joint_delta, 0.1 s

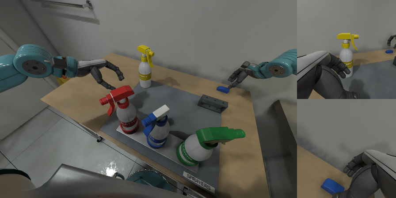R joints -49 138 34 82 88 -29 67, 670 -347 889, 6 20 -98, 95 -32 -1, 52, tips 15 13 125, 21 80 125, 4 80 126. L joints 49 82 -32 132 89 -42 51, 454 201 985, -4 -65 -76, -99 15 -8, 47, tips 15 -16 124, 21 -78 126, 4 -78 126. Torso joints 212. Base. Camera 183 15 1259, 61 12 -78, 20 -98 0

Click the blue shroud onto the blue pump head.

R497501500496498503502500t500500500i500500500m500500500 L499500500499501501499501t500500500m500500500 B500500500
